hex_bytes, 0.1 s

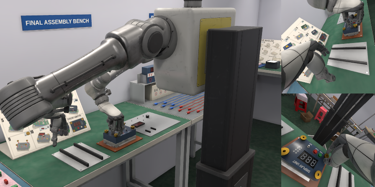R -116 544 1208, -1 100 -1, 80 0 -60, 7, tips 16 35 134, 17 70 135, 7 47 72, -11 44 65. L -331 505 1073, 0 100 0, -3 0 -100, 84, tips 11 -1 133, 26 -101 135, 7 -101 135, -11 -43 71. Base. Camera 1418, 0 28 96, 100 0 0

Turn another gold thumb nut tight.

8078058017F8804549ED280080080080080080080080080080080080080080080080080080030C800800800800800800800800800800800800800800800
